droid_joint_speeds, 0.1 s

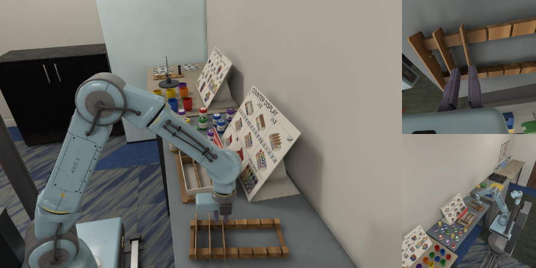R joints -19 26 -22 111 -1 54 73, 516 17 82, 0 0 -100, 99 -12 0, 15. Torso joints 410. Base. Camera 384 -496 694, 13 84 -52, 98 -17 -4

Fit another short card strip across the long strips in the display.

[0.04, 0.02, -0.05, 0.00, 0.01, -0.01, 0.03, 0.79, 0.000, 0.000, 0.000, 0.00]
